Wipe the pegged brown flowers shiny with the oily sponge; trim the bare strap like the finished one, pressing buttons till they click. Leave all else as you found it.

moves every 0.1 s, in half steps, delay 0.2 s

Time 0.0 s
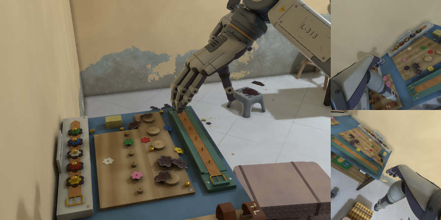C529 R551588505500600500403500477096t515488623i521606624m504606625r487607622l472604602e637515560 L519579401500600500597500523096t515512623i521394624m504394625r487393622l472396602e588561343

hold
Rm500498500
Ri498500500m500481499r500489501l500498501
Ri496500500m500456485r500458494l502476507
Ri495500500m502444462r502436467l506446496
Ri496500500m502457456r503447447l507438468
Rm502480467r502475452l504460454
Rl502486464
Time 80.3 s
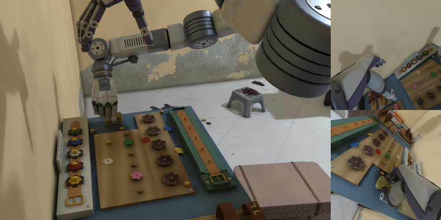C529 R456635477499600500520501402005t518531607i519558609m506544569r490541561l478540556e527574509 L477549405500600500599500514096t515512623i521394624m504394625r487393622l472396602e540531341

R546488429500516498500r500499502
R555496416498516498500t500501499m500500501
R555498410498518500500l500500501
R556498408500518500500
R556498408498518500500
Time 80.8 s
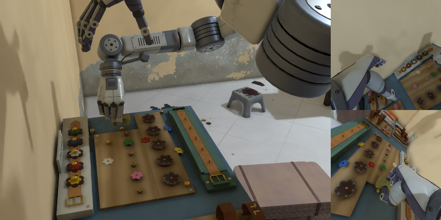C529 R466630461500600500508500400005t518531607i518558609m507544571r491540564l479539557e535582518 L477549405500600500599500514096t515512623i521394624m504394625r487393622l472396602e540531341

R556498408498518500500m500500501
R557500410498518500500
R557500410500518500500
R555500410500518500500
R555498410498518500500
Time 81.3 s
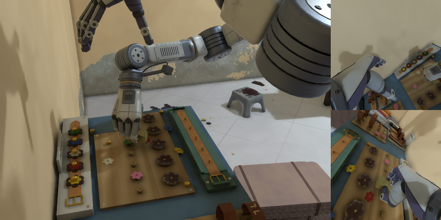C529 R479630440500600500494500400005t518531607i518558609m507543572r491540564l479539558e539588516 L477549405500600500599500514096t515512623i521394624m504394625r487393622l472396602e540531341

R553498412498518500500
R550500421500516498500e500516464
R542502432500514500500e500512465
R531508448500512500500
R524514463500508500500
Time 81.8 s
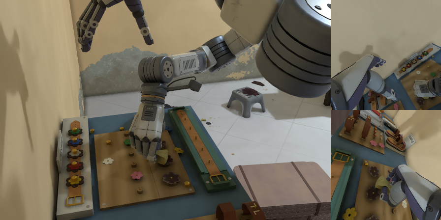C529 R494630416500600500477500403005t518531607i518558609m507543572r491540564l479539558e540594507 L477549405500600500599500514096t515512623i521394624m504394625r487393622l472396602e540531341

R513514480
R505514493500502500500
R500510498
R500506500
hold
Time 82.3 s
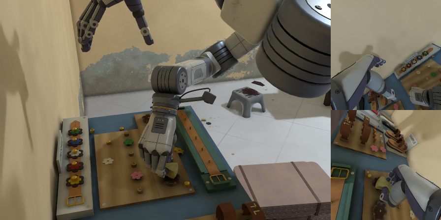C529 R498632409500600500472500404005t518531607i518558609m507543572r491540564l479539558e541596503 L477549405500600500599500514096t515512623i521394624m504394625r487393622l472396602e540531341

hold
hold
R500502500500502500500
R498508500
R498510500500502500500
R498510500
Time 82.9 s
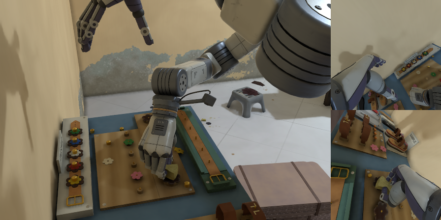C529 R497634409500600500471500404005t518531607i518558609m507543572r491540564l479539558e542597503 L477549405500600500599500514096t515512623i521394624m504394625r487393622l472396602e540531341

R500508500
R500508500
R500508500
R500500500
hold
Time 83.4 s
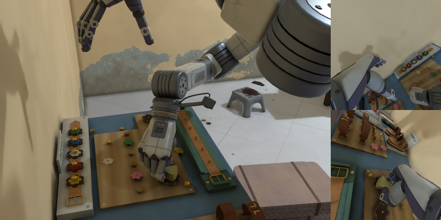C529 R497635409500600500471500404005t518531607i518558609m507543572r491540564l479539558e542597503 L477549405500600500599500514096t515512623i521394624m504394625r487393622l472396602e540531341

hold
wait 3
R490506496
R485508491
R490508484
R502506478
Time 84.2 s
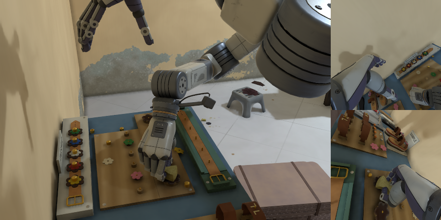C529 R497635409500600500471500404005t518531607i518558609m507543572r491540564l479539558e542597503 L477549405500600500599500514096t515512623i521394624m504394625r487393622l472396602e540531341

R514504478
R523504484
R527504496
R525504508
R519504519
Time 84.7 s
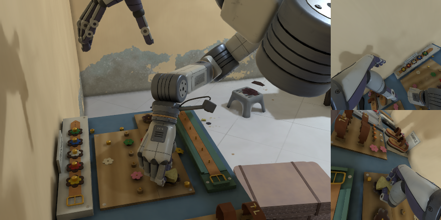C529 R498635405500600500471500404005t517531606i518558609m507543572r491540564l479539558e542598500 L477549405500600500599500514096t515512623i521394624m504394625r487393622l472396602e540531341

R512504526
R498504526
R486504522
R477504514
R473504506
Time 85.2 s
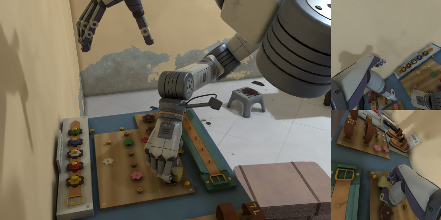C529 R501635409500600500471500404005t518531607i518559609m507544572r491540564l479539558e543598504 L477549405500600500599500514096t515512623i521394624m504394625r487393622l472396602e540531341

R475504492
R479504482
R490504476
R502504474
R516502478
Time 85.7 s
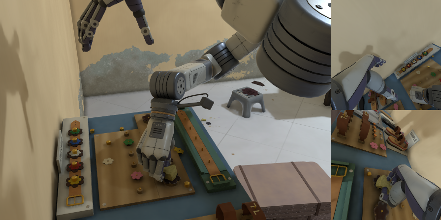C529 R496635408500600500471500404005t518531607i518558609m507544572r491540564l479539558e541597501 L477549405500600500599500514096t515512623i521394624m504394625r487393622l472396602e540531341

R524502488
R527502498
R525504510
R519504519
R512504526
